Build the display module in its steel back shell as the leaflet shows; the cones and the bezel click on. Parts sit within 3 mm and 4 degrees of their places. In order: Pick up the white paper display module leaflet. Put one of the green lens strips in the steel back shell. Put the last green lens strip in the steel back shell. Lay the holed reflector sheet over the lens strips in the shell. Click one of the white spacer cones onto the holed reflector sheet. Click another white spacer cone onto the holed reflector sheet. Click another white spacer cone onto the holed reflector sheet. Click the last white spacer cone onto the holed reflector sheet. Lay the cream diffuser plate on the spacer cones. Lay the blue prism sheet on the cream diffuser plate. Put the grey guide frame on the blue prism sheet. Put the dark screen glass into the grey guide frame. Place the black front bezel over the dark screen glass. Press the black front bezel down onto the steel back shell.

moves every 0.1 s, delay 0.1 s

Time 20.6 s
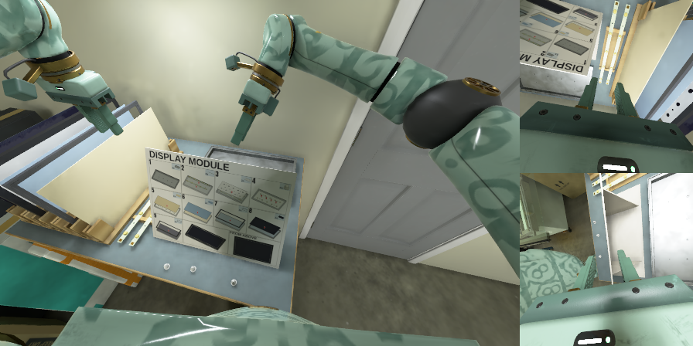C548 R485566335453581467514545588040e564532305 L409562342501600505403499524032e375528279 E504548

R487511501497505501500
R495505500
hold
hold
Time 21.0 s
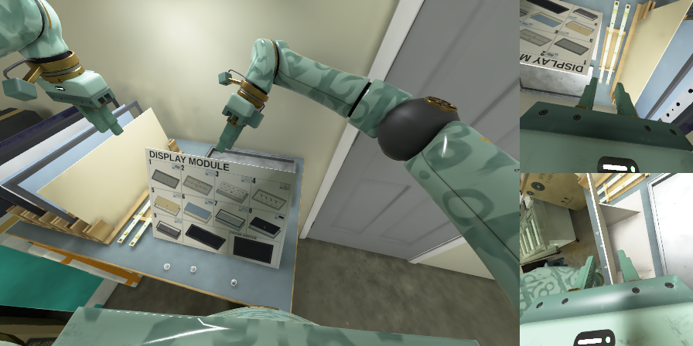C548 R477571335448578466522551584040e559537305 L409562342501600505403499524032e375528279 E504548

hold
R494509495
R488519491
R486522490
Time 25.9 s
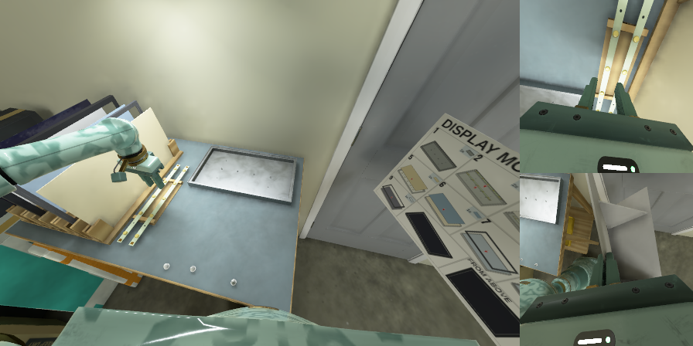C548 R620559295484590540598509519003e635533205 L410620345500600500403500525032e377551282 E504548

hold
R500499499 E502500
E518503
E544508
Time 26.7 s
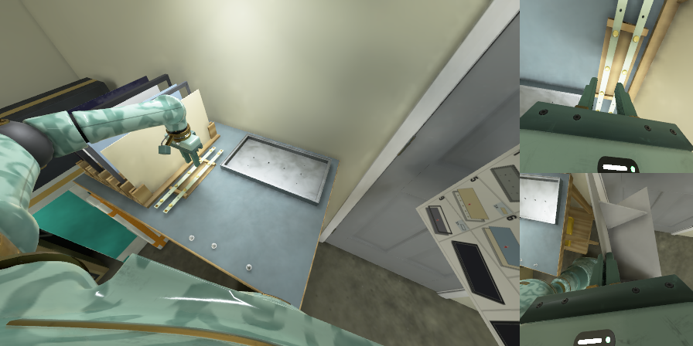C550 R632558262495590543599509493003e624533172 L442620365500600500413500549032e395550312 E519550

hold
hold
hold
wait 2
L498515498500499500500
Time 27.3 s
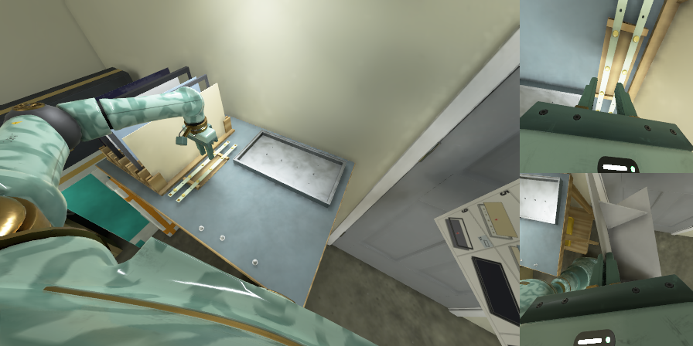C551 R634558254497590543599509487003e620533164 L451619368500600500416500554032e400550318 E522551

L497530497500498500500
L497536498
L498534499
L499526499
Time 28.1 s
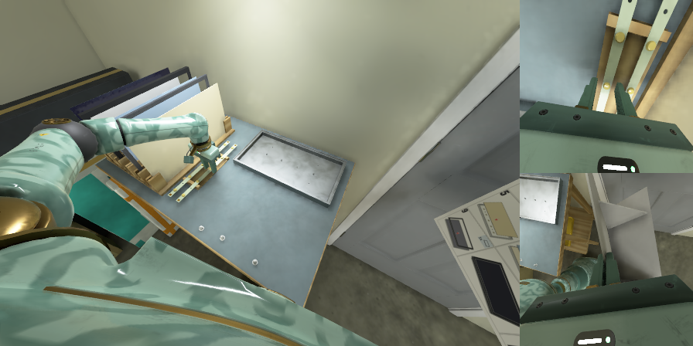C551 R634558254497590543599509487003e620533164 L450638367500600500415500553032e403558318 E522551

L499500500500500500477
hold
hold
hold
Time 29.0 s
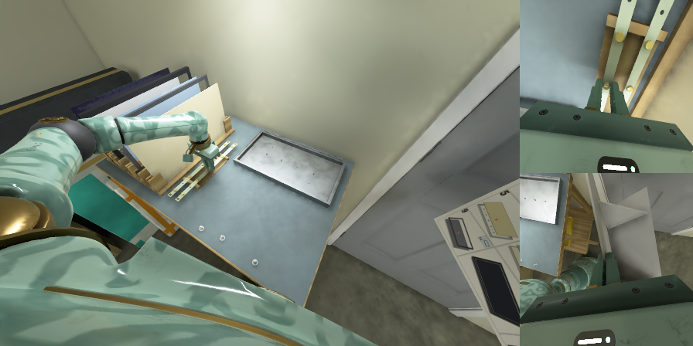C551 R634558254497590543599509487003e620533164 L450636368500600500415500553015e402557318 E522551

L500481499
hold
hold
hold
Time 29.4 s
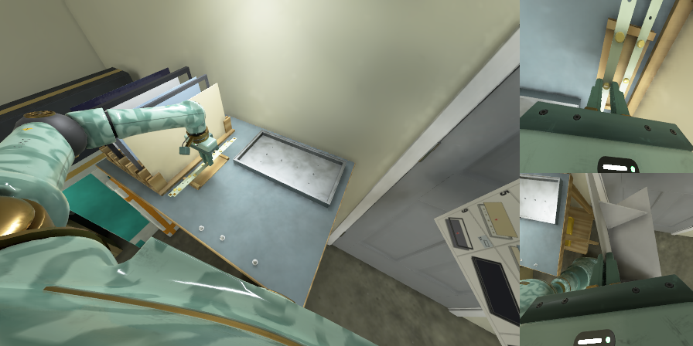C551 R634558255497590543599509487003e620533165 L450628367500600500415500552015e400554318 E522551

B500500497
B500502487
B499504472
B499506458
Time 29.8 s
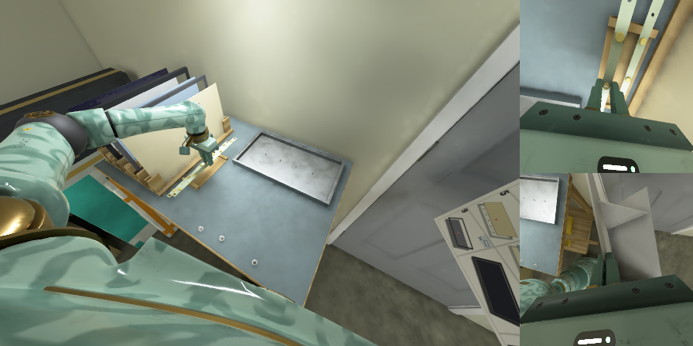C551 R634558255497590543599509487003e620533165 L450628367500600500415500553015e400554318 E522551

B499507447
L499499500 B499508437
B498509431
B498510428
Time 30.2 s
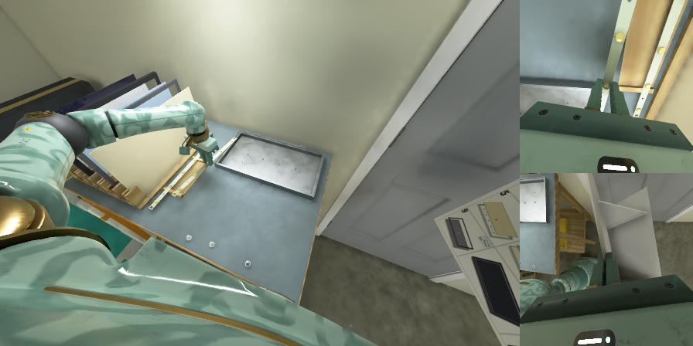C551 R634558254498590543599509487003e620533164 L450628367500600500415500553015e400554318 E522551

B499510428
B499509431
B499508438
B499507447
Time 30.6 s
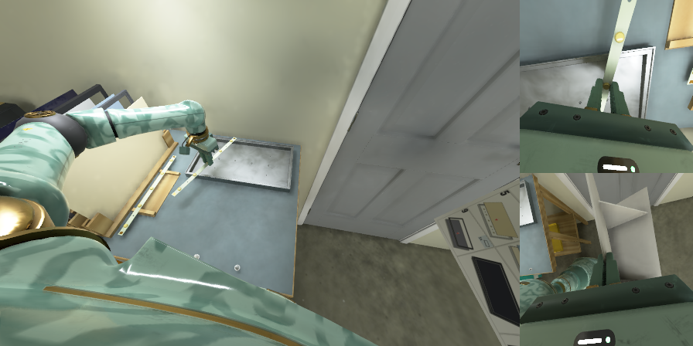C551 R634558254498590543599509487003e620533164 L450628368500600500415500553015e401554318 E522551

B499506459
B499504472
B499502486
hold
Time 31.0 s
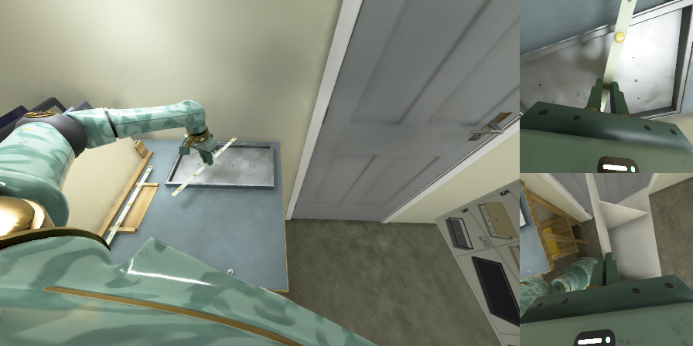C551 R634558254498590543599509487003e620533165 L449628368500600500415500553015e401554318 E522551

hold
L502497504500508500500 B500500500
L504495509501516501500
L505495511501518501500
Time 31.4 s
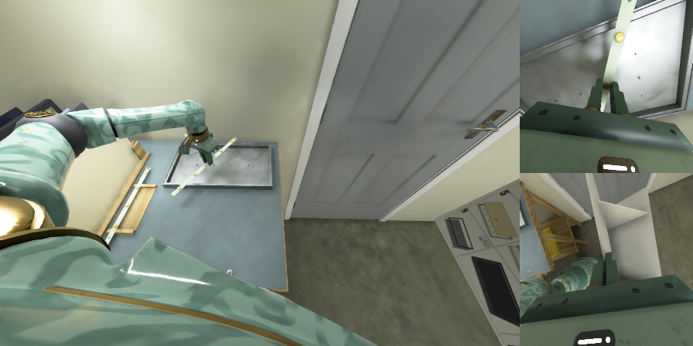C551 R634558255497590543599509487003e620533165 L450628368500600500418500557015e401554318 E522551

L505496511501518501500
L505496511501518501500
L505497510500518500500
L505499510500518500500
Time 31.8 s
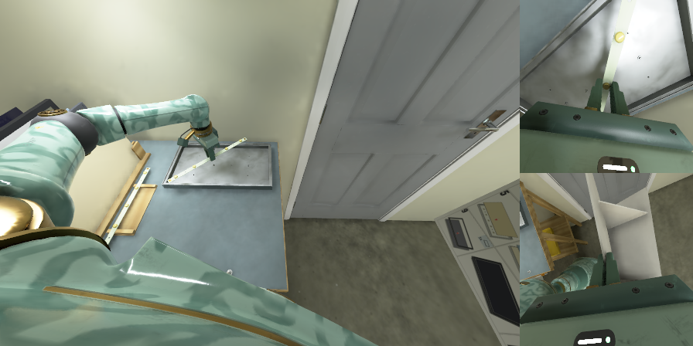C551 R634558254497590543599509487003e620533164 L452626373499600501436498577015e405555321 E522551

L505500511500519500500
L505500511500518500500
L506501512500518500500
L506502513500518500500
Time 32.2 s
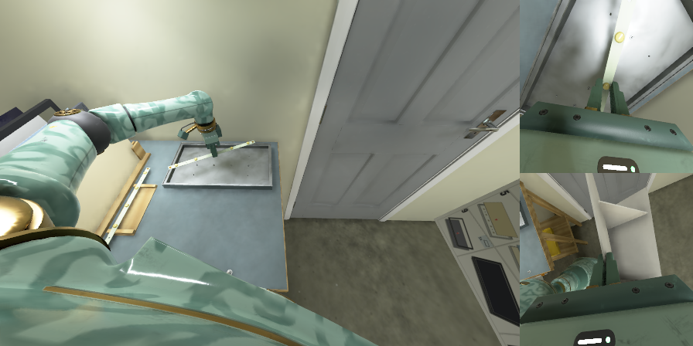C551 R634558254497590543599509487003e620533164 L455626378500600501460499592015e410556323 E522551

L507504514500518500500
L508507517500519500500
L509512518500518500500
L507519516500513500500
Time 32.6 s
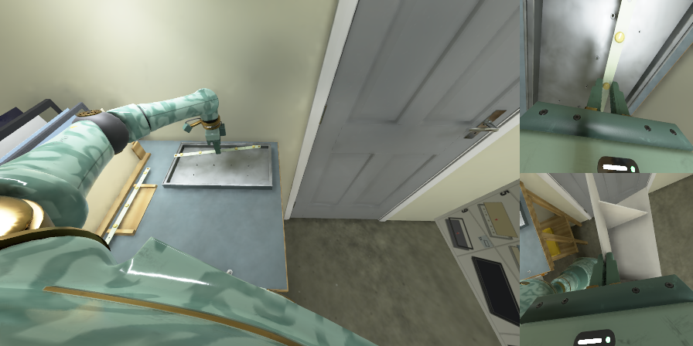C551 R634558254498590543599509487003e620533164 L458628385500600500488500599015e418558326 E522551

L505523512501508500500
L502518506501504500500
L500510501
hold
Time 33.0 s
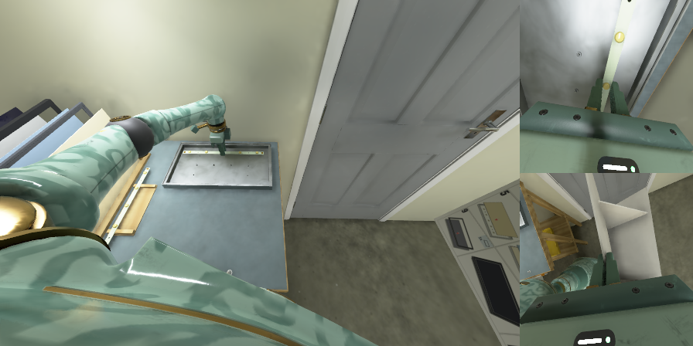C551 R634558254497590543599509487003e620533164 L460637389500600499502501600015e428563327 E522551

L500501500
L500500500
hold
hold
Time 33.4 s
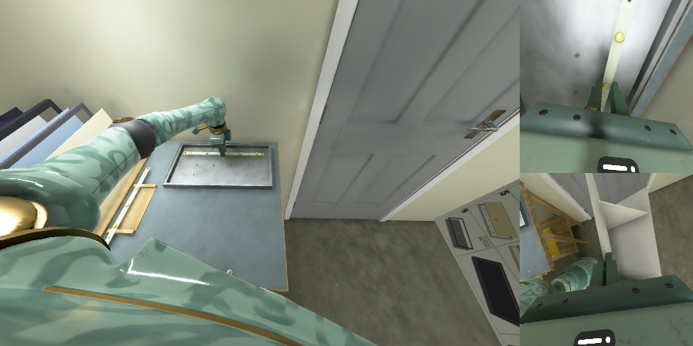C551 R634558254497590543599509487003e620533164 L460638390500600500502500600015e429563327 E522551

L500503499
L501508499
L501509499
L500507499500500500515
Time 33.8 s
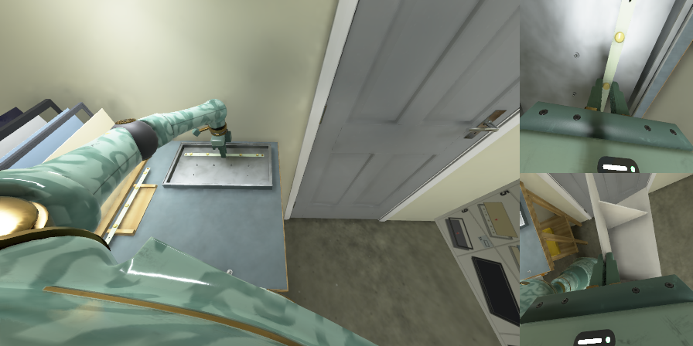C551 R634558254497590543599509487003e620533164 L461640389500600500502500600015e430564327 E522551

hold
hold
hold
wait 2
L500488500
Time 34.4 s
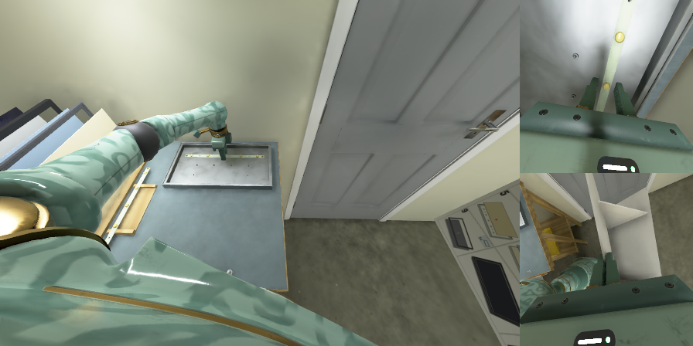C551 R634558254497590543599509487003e620533164 L461641389500600500502500600030e430565327 E522551

L500475500
L499466500
L499463499500500500503
L499461499e488479503
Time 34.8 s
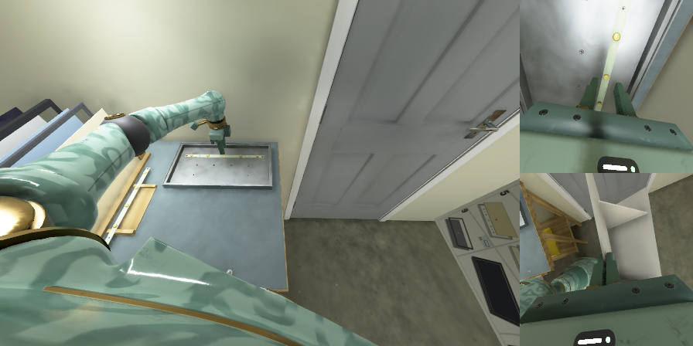C551 R634558254497590543599509487003e620533164 L461630389500600500502500600030e426561328 E522551

L500462500
L500476500
hold
hold
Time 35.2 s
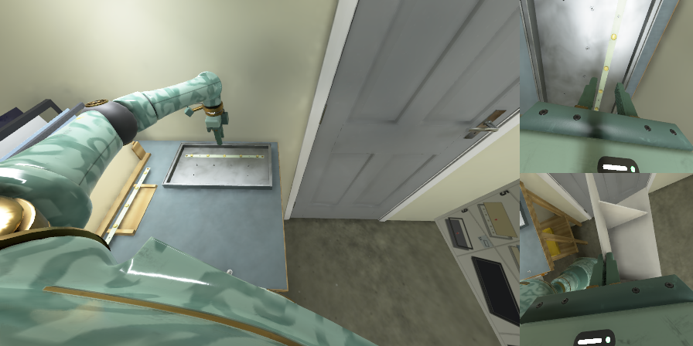C551 R634558255497590543599509487003e620533165 L461618389500600500502500600033e422554329 E522551

hold
hold
hold
R499497499e499495499 L500497500
R499491499e497483497 L500492500e500497498
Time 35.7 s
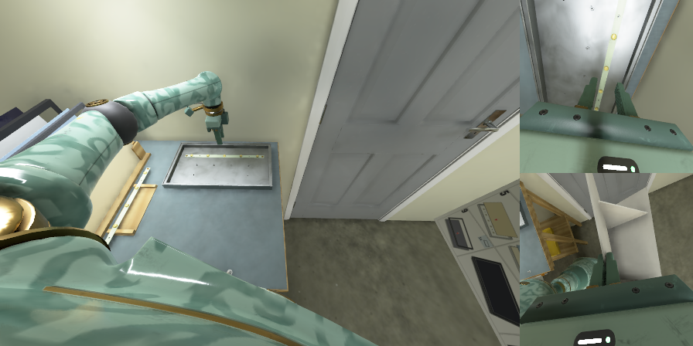C551 R634558255497590543599509487003e620533164 L461618389500600500502500600033e422554329 E522551

R500484499e496472495 L499484500e501494497
R500478499e496468496 L499478499e502490496
R499476499e497468497 L499477499e502486497
R499480499e497473497 L499481500e502486497
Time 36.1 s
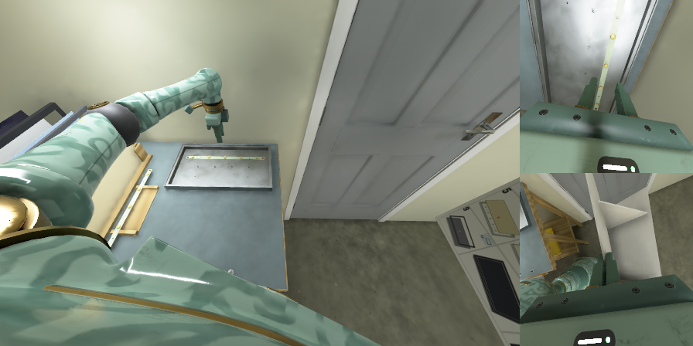C551 R634556255497590543599509487003e619527164 L461616390500600500502500600033e423555329 E522551

R500483500e498477498 L500484500e502487497
R500483500e498478498 L500485500e502487497
R500484499e498479498 L500485500501500500500e502487497
R500481499e498475498 L500482499e503485497
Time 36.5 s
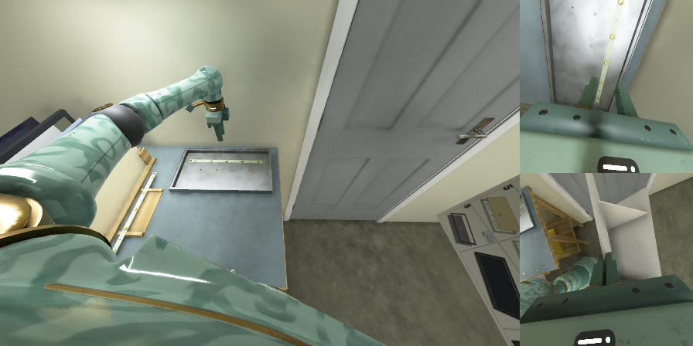C551 R635555256497590543599509487003e619523165 L462615391500600500502500600033e425556329 E522551

R499478499e498470498 L499479499500500500500e504483498
R499478499e497469498 L499479500e504482498
R500479500e497471499 L500481500e504483498
R500480500e497471499 L500481500e504484498
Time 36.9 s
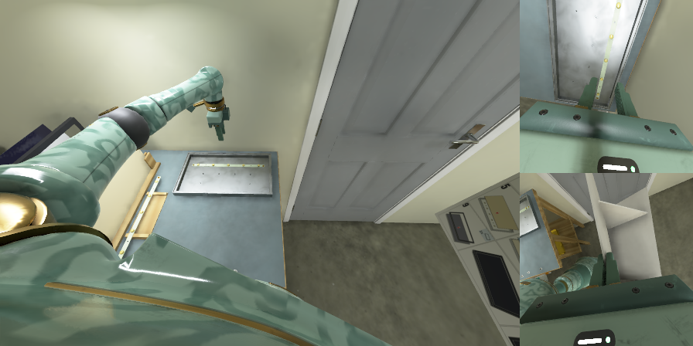C551 R635556258497590543599509487003e618520165 L462616393500600500502500600033e427558329 E522551

R500481500e496469499 L499482500e504485498
R500486500e496469499 L499487500e505487498
R500493499e496478499 L500494499e504494498
Re498490500 Le502500499
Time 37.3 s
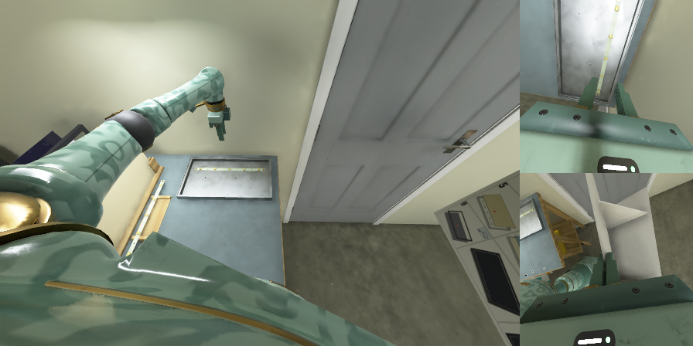C551 R636557259497590543599509487003e617516166 L462617394500600500502500600033e429561329 E522551

hold
hold
hold
L489486492500492500500
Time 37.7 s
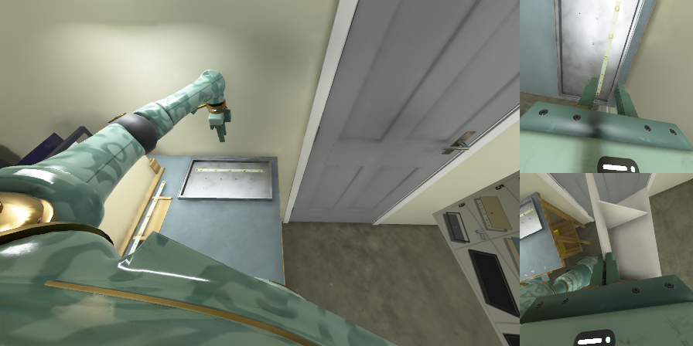C551 R636558259497590543599509487003e617514166 L463618394500600500502500600033e430562329 E522551

L478475483500484501500
L472476477500482501500
L470481474500482501500
R499498500 L468487472500481501500
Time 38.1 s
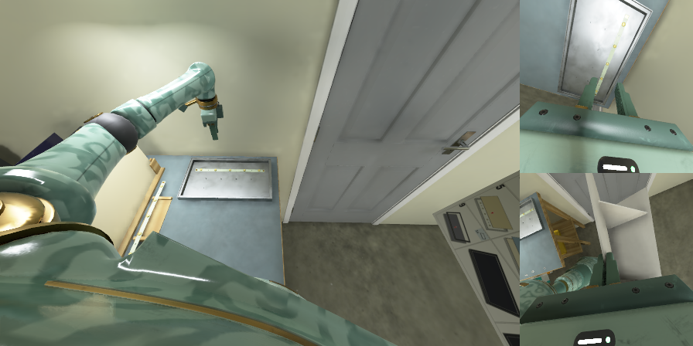C551 R636558259497590543599509487003e617514166 L455611388499600501484499599033e417560326 E522551

L467492470500481501500
L465496469499482500500
L463500468499482500500
L462504467500481500500
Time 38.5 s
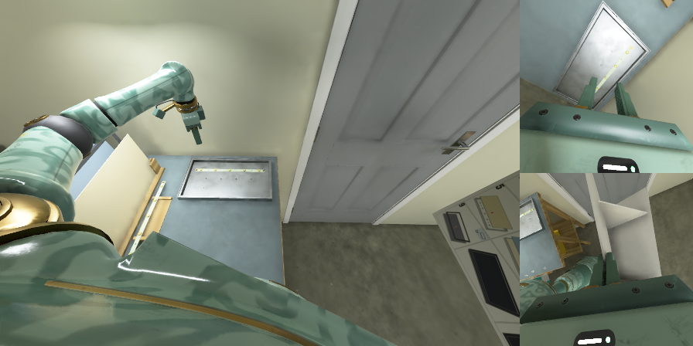C551 R636558259497590543599509487003e617514166 L441607376497600501458498591033e399555317 E522551

L462508466500481500500
L462511466499481500500
L462514466499481500500
L462517467500482499500
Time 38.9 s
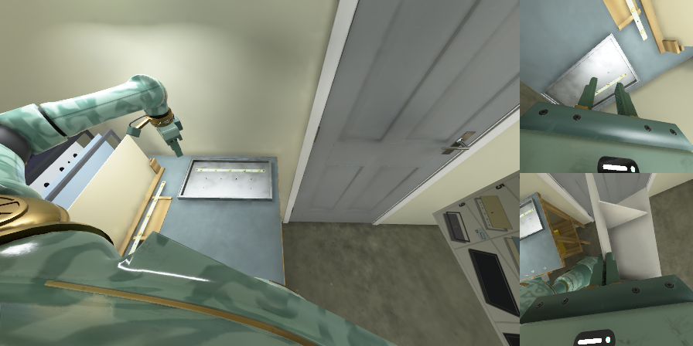C551 R636558259497590543599509487003e617514166 L425610362497600501434497575033e383548303 E522551

L463519467500482499500
L463522468500482499500
L465525470500482499500
L466528471500482499500
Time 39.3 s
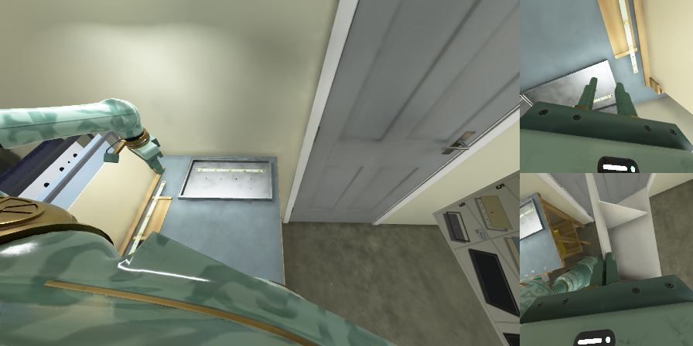C551 R636558259497590543599509487003e617514166 L408619348497600501416497554033e374536290 E522551

L467531473500482499500
L469534475500481499500
L472537477500481499500
L475539480500482499500
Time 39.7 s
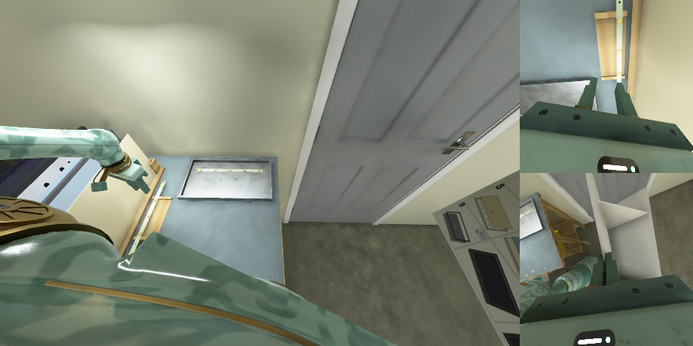C551 R636558259497590543599509487003e617514166 L394632336499600500404499528033e372530285 E522551

L479539484500483499500
L486528490500488499500
L493515495500494500500
L497506498
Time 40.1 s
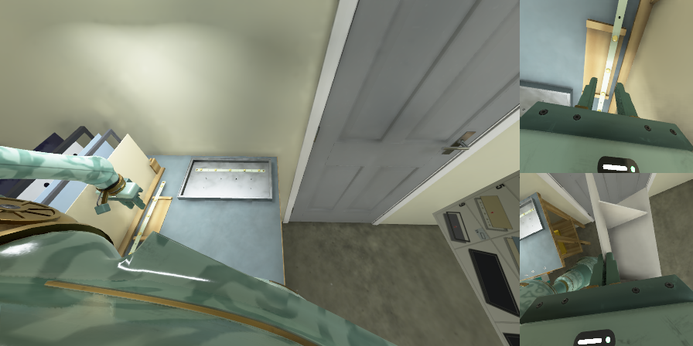C551 R636558259497590543599509487003e617514166 L385648329500600500400500504033e373535287 E522551

hold
hold
hold
L499515503
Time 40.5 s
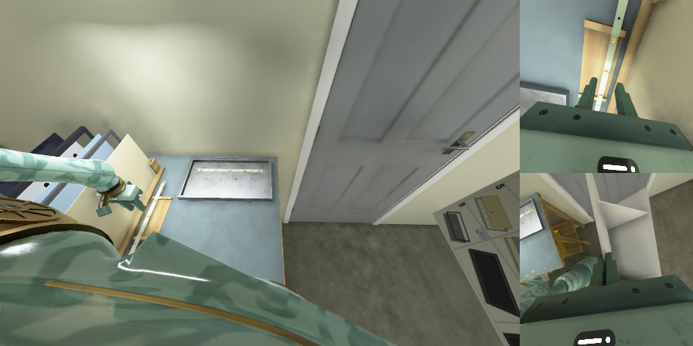C551 R636558259497590543599509487003e617514166 L384650328500600500400500503033e373536287 E522551

L498530505
L499536504500499499500
L499534501
L499527499
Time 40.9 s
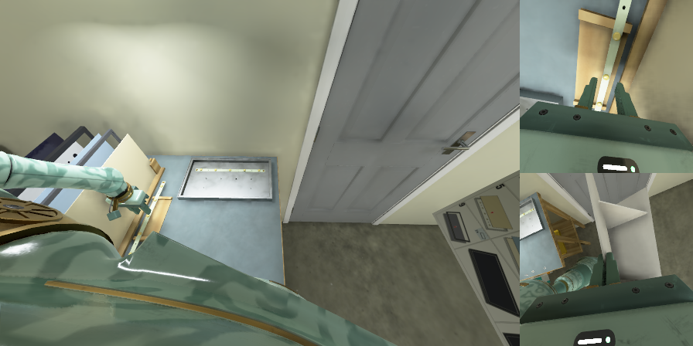C551 R636558259497590543599509487003e617514166 L384662330501600500400501502033e375545291 E522551

L500517499
L500508500
hold
hold
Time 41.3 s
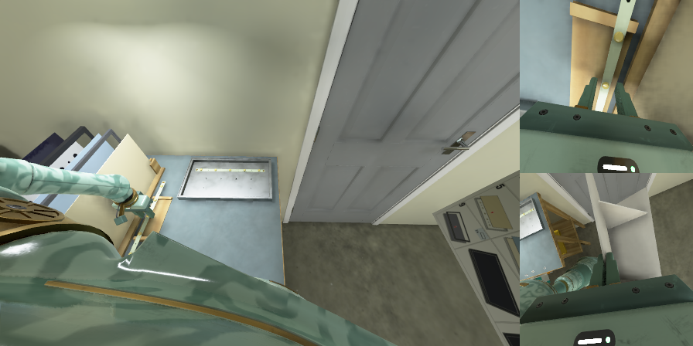C551 R636558259497590543599509487003e617514166 L383669330500600500400500502033e377552293 E522551

L500499500500500500476
hold
hold
hold
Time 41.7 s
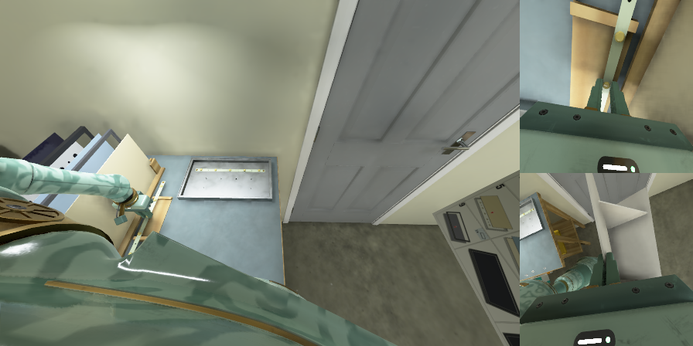C551 R636558259497590543599509487003e617514166 L384668330500600500400500502015e377552293 E522551

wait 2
L500485499
L502470500500501500500
L512463505500507500500
L524465510500513500500
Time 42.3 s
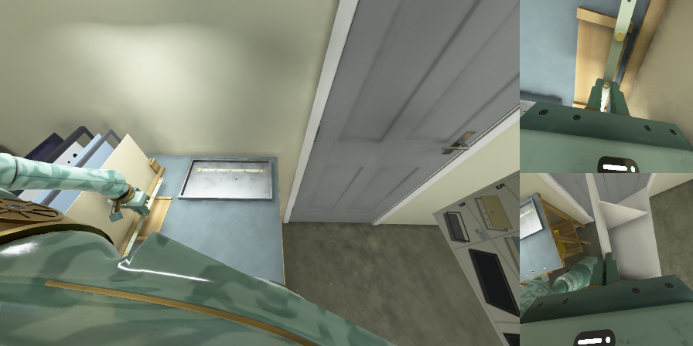C551 R636558259497590543599509487003e617514166 L384660330500600500400500504015e375546291 E522551

L531472514500517500500
L533480515500518500500
L533487514500518500500
L533491514500518500500
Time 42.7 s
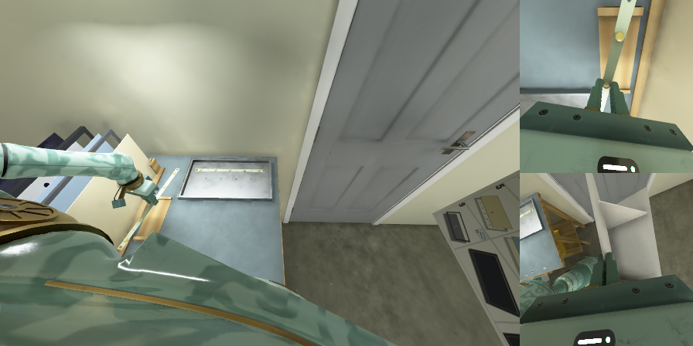C551 R636558259497590543599509487003e617514166 L398649336500600500404500529015e374542291 E522551

L533493515500518500500
L532496515500518500500
L532498515501519500500
L532499515501519500500e512516515
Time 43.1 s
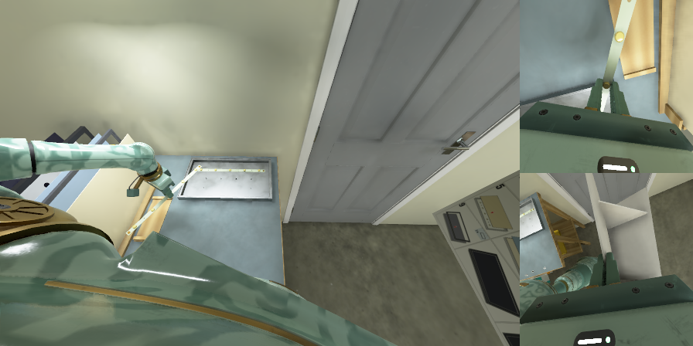C551 R636558259497590543599509487003e617514166 L412647342500600500416500554015e377548295 E522551

L532500514500518500500e514515517
L532502514500518500500
L531503514501518500500
L531504514501518500500
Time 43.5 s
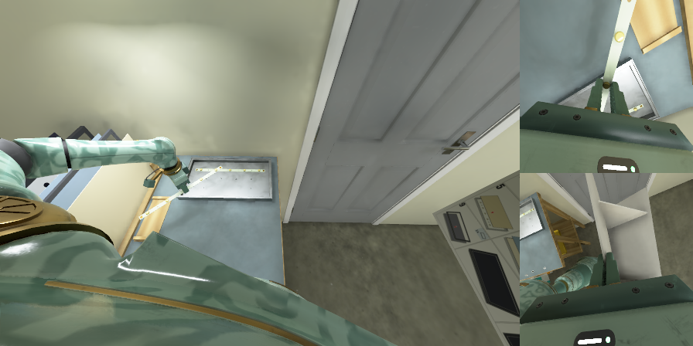C551 R636558259497590543599509487003e617514166 L427647349500600500435500576015e383555302 E522551

L531505514500518500500
L531506514500518500500
L531506515501518500500
L531507514501518500500
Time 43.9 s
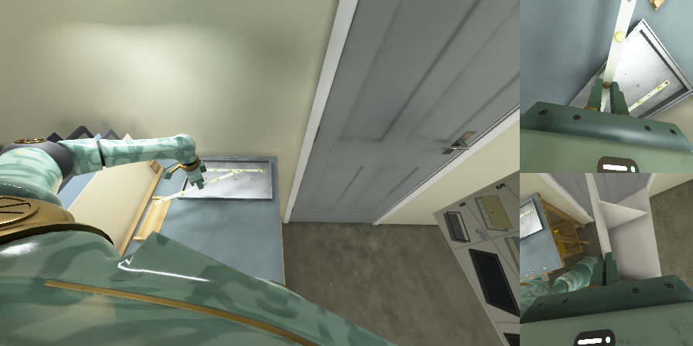C551 R636558259497590543599509487003e617514166 L440650355500600500458500591015e392562309 E522551

L530509514500518500500
L530512514500518500500
L530517513500518500500
L528522513501517500500
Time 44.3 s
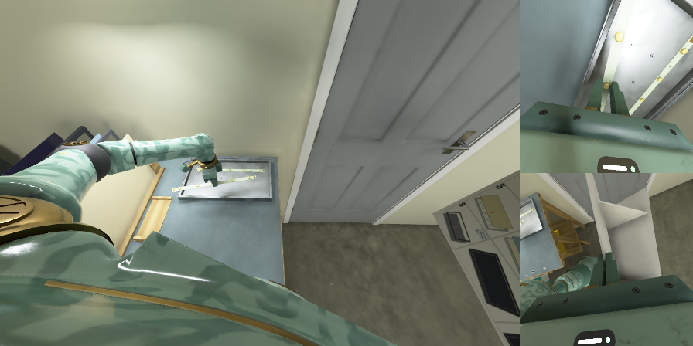C551 R636558259497590543599509487003e617514166 L454655361500600500485500599015e404569315 E522551

L520526510501513500500
L511527505500508500500
L505520502
L500510500
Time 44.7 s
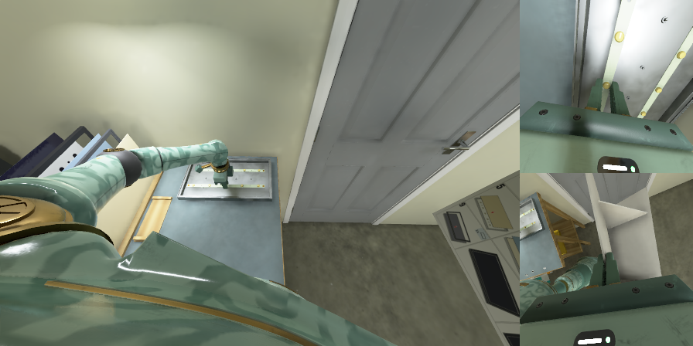C551 R636558259497590543599509487003e617514166 L462666364500600499502501600015e417577318 E522551

L499504499
hold
hold
hold
L499502502
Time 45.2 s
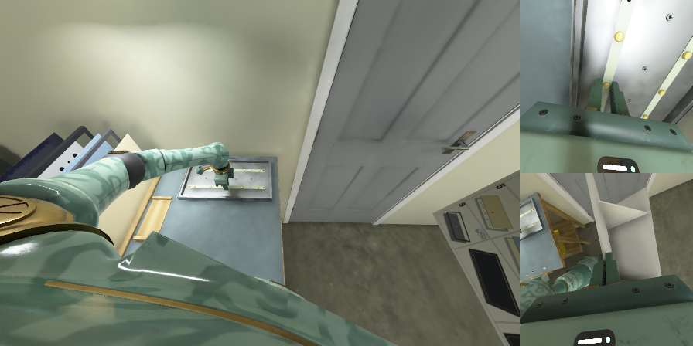C551 R636558259497590543599509487003e617514166 L462667365500600500502500600015e419579317 E522551

L499506504
L500507503
L500506502
L499505501
